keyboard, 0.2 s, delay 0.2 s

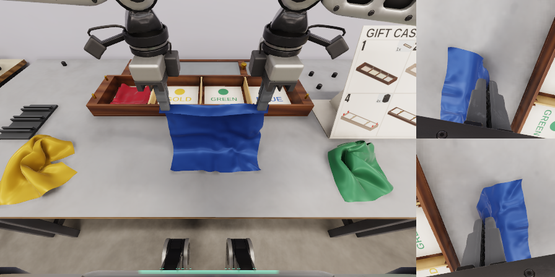R 124 248 295, 0 100 0, 0 0 -100, 2. L -100 248 295, 0 100 0, 0 0 100, 2. Base. Head 0 52. Camera 412, 0 79 61, 100 0 0

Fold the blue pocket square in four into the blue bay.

R> f14 w15 x1 L> f14 w15 x1
